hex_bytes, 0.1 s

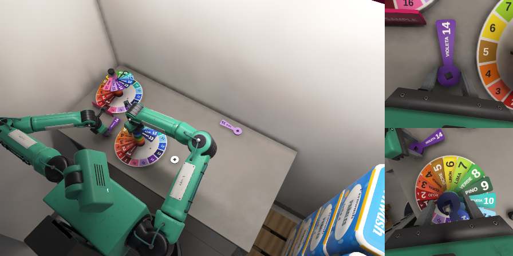R -303 1212 766, -18 97 18, 71 0 71, 64. L -507 1349 834, 16 97 20, 75 1 -66, 48. Base. Camera 1371, 0 84 54, 100 1 0

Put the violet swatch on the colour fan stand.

7FA7FE7F68008008006A883F8027167DA8028899E1800800800
